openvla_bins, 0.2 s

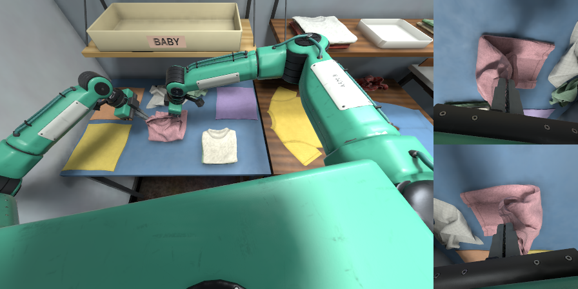R -187 -140 660, -28 31 91, -3 94 -33, 2. L -325 -126 650, 28 30 91, -3 -95 32, 3. Base. Camera 644, 0 -50 -87

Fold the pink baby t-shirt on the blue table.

127 118 144 123 127 127 1 127 119 145 122 129 128 2 128 128 128
